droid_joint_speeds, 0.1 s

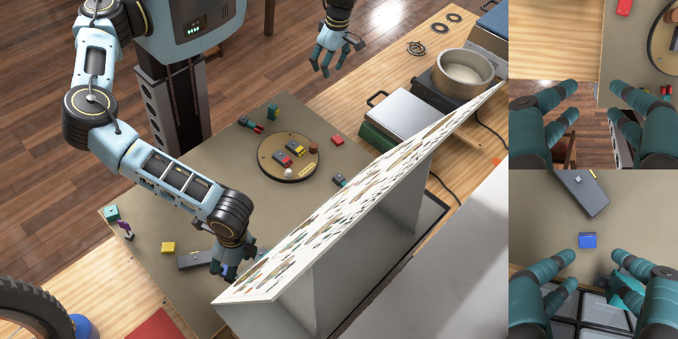R joints 92 42 -110 67 -80 73 93, 572 -307 944, 0 1 -100, -35 94 1, 38, tips 18 -27 131, 19 27 131, -19 27 131, -19 -26 131. L joints 109 74 -106 136 -86 87 -26, 343 237 1045, 0 0 -100, 4 -100 0, 34, tips 18 25 131, 19 -25 131, -19 -25 131, -19 25 131. Torso joints 764. Base. Camera 853 -526 1796, -42 40 -81, 67 74 2

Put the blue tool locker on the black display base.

[-0.10, -0.02, 0.00, -0.06, -0.02, -0.09, -0.03, 0.66, 0.000, 0.000, 0.000, 0.000, 0.000, 0.000, 0.000, 0.000, 0.000, 0.000, 0.000, 0.000, 0.00, 0.00, 0.00, 0.01, 0.00, 0.00, 0.01, 0.70, 0.000, 0.000, 0.000, 0.000, 0.000, 0.000, 0.000, 0.000, 0.000, 0.000, 0.000, 0.000, 0.000, 0.000, 0.000, 0.00]
